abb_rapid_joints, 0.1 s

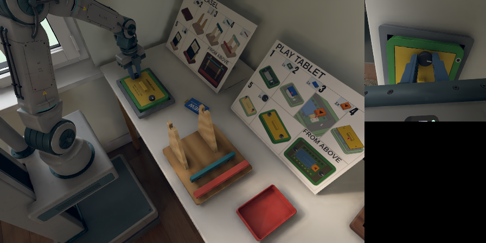R joints -36 16 -12 118 4 47 102, 440 174 805, 0 -1 -100, 99 16 0, 24. Torso joints 333. Camera 173 -568 1473, 34 49 -80, 81 -58 -2
MoveAbsJ [-35.6,15.5,-12.3,117.8,3.6,47.0,102.2], vmax, fine, tool0;
g_MoveTo 23.9;
Set_torso [332.9];

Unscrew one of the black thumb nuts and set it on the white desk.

MoveAbsJ [-30.6,15.4,-6.5,117.7,1.5,47.3,72.3], vmax, fine, tool0;
g_MoveTo 0.0;
